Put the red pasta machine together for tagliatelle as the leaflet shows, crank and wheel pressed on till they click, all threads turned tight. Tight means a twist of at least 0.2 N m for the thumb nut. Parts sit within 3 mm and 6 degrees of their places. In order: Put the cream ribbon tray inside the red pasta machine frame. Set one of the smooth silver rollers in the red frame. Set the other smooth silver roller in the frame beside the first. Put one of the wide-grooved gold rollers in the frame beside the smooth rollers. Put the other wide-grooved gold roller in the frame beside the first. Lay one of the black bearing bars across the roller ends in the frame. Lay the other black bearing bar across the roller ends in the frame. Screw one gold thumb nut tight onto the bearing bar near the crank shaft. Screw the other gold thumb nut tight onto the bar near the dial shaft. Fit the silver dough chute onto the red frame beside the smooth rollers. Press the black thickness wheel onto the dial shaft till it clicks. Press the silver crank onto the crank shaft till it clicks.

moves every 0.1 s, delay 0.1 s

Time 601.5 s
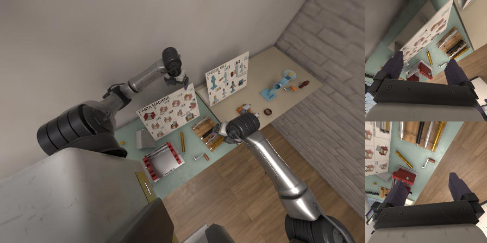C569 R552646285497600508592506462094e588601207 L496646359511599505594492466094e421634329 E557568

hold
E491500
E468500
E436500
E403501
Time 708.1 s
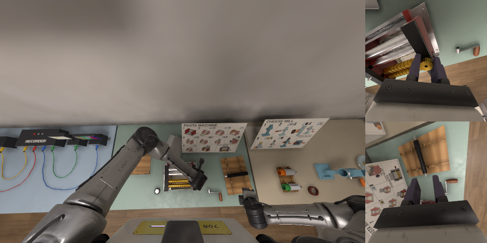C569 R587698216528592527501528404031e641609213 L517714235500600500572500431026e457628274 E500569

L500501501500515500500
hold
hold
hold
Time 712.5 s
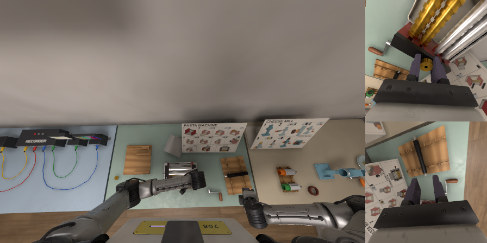C569 R587696217528592527501528404031e641607214 L518712236500600500472500596026e437657231 E500569

L500500501501558500500
L500500500501558500500
L500500500501558500500
L500500500501558501500
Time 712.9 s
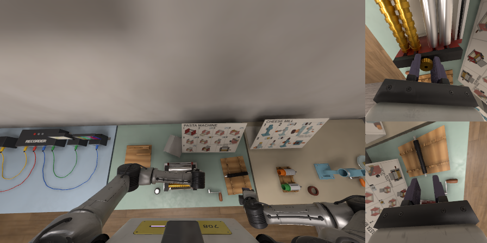C569 R587696217528592527501528404031e641607214 L518712236501600500564500577025e438651247 E500569

L500500500501558500500e512479538
L500500500501559500500
L500500500501558500500
L500500500501558500500
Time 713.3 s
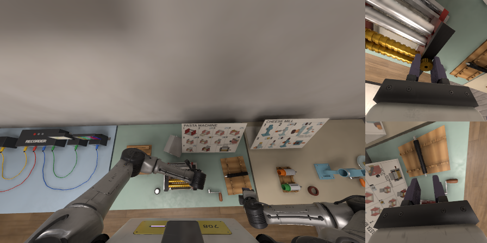C569 R587696217528592527501528404031e641607214 L518712236500600500599500511025e444642262 E500569

L500500500500558500500
L500500501500557500500
L500500501500556500500
L500500501500538500500
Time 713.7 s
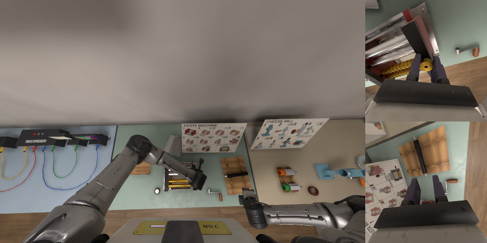C569 R587696217528592527501528404031e641607214 L518712236500600500572500431025e453631272 E500569

L500500501500515500500
hold
hold
L500500501501499500510
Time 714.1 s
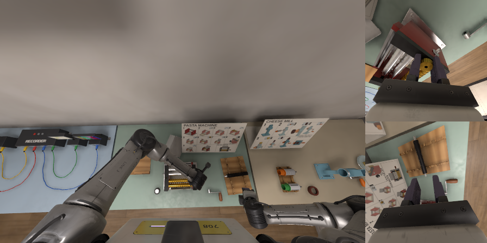C569 R587696217528592527501528404031e641607214 L518712236500600500554500416025e455629274 E500569

L500500501501500500508
L500500501500500500500
hold
L500500499500491500500
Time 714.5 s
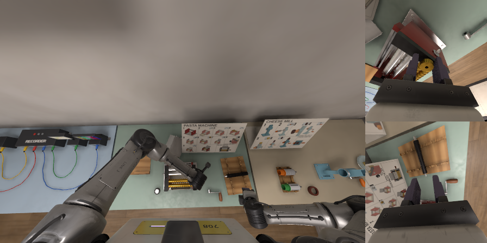C569 R587696217528592527501528404031e641607214 L518712237501600500554500416033e455629274 E500569

L500500499500469500500
L500500499500450500500
L500500499500443500500
L500500500500443500500
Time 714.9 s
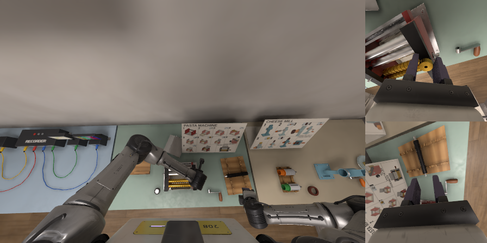C569 R587696217528592527501528404031e641607214 L518712236500600500594500465033e448637267 E500569

L500500500500443500500
L500500500500443500500
L500500500500443499500
L500501500500443499500
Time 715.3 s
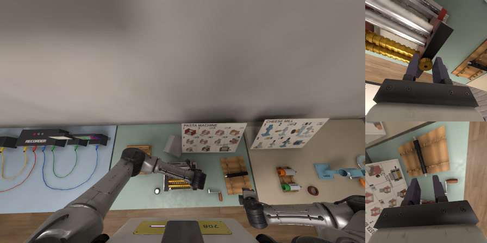C569 R587696217528592527501528404031e641607214 L518712237500600500587500549033e440647253 E500569

L500501500500443500500
L501500500500443500500
L500500500500443500500
L500500500500443500500e499513464
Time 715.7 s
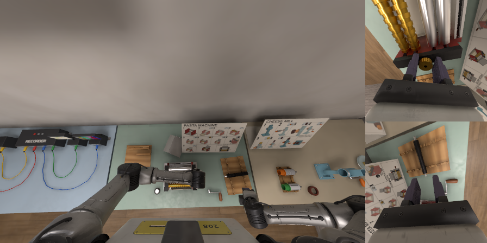C569 R587696217528592527501528404031e641607214 L518712237500600500518500598033e437655237 E500569

L500500500500444500500
L500500501500444500500
L500500500500443500500
L500500500500443500500
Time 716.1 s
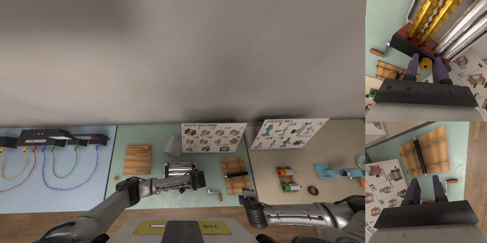C569 R587696217528592527501528404031e641607214 L518712237500600500437501577033e438659220 E500569

L500500500500443500500e511504462
L500500499500443500500
L500500500501444500500
L501500499500444500500
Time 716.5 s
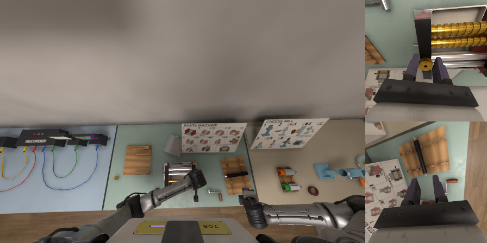C569 R587696217528592527501528404031e641607214 L518712237501600500400501502033e444660202 E500569

L501500500500443500500e522495463
L500500500500443500485
L500500500500443500500
L500500499500452500500e523491472
